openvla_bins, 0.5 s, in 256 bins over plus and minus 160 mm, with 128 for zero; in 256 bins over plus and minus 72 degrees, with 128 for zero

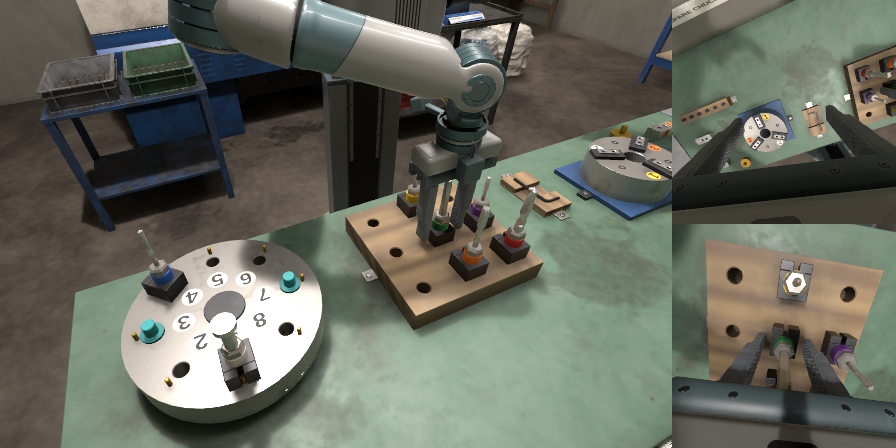R 182 3 662, 3 74 68, 91 -30 28, 60. L 556 -234 480, 3 74 67, -98 15 -12, 128. Camera 481, -3 -74 -67

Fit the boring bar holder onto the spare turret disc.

127 113 114 128 128 128 59 128 128 128 128 128 128 255
